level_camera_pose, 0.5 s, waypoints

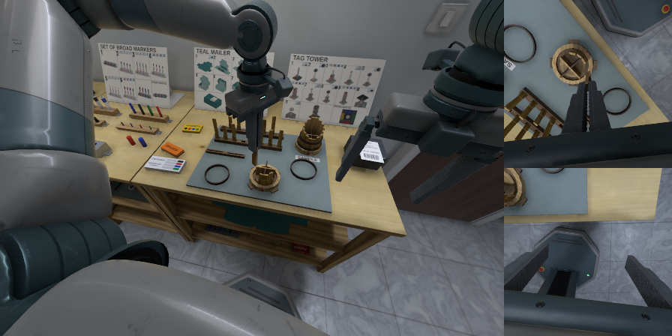R 250 276 193, 0 100 0, 93 0 -38, 128. L 6 323 361, 1 100 1, -72 1 -70, 4. Base. Camera 521, 0 76 65, 100 0 0
R562569298500600500593500462128 L502581340501600501428501430004 B500500500

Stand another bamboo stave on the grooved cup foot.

R563569299500600500593500462128 L503601339501600500428500430000
